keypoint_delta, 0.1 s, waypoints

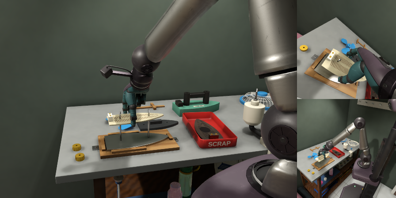R -55 323 769, -3 100 -2, -26 1 96, 75, tips 15 2 124, 23 93 126, 6 91 125, -10 43 56, -22 42 51. Base. Camera 426, 0 32 95, 100 -1 0

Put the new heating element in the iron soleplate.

R499544499497501513506500487t500521500i500490501m500489499r500499500l500500500 B500500500
